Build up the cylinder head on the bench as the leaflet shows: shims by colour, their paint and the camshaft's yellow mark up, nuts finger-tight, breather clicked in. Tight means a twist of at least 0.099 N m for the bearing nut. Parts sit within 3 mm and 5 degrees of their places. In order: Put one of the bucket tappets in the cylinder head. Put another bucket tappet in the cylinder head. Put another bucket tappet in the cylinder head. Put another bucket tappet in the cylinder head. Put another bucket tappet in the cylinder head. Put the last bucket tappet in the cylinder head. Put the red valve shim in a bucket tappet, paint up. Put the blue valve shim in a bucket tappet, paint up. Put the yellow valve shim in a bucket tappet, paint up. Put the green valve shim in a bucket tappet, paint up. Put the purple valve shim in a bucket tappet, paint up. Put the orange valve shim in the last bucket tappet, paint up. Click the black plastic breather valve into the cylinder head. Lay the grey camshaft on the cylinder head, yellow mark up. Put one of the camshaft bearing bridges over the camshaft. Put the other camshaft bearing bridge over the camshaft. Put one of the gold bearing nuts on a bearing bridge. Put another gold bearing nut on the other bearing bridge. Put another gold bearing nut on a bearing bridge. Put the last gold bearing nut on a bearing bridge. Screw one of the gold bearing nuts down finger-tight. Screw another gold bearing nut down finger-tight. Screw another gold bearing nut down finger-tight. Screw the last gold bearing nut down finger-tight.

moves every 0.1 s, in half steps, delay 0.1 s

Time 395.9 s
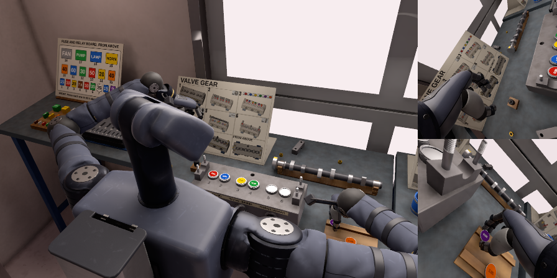C535 R581711431500600500526500597025t515526625i524566626m507566626r490541566l479539560e599642333 L471666513499600500409500457040t514481624i524425625m506426625r490460566l479461560e377637476

Rt501510497i499495498m500496498r500500497l501500497
hold
Rt501510497i499494498m500495498r500500497l501501497
R500500500i499494499r500500497l501500497
Rr500500497l500500498
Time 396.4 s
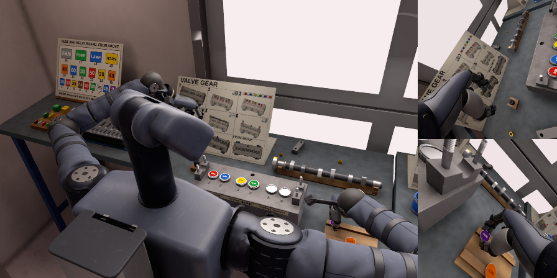C535 R581711431500600500526500597024t515527624i524565625m507566625r490540563l479539557e599642333 L471666513499600500409500457040t514481624i524425625m506426625r490460566l479461560e377637476

Rr500500497l500500498
R500496500
R500476500r500501497l500501498
R497450500
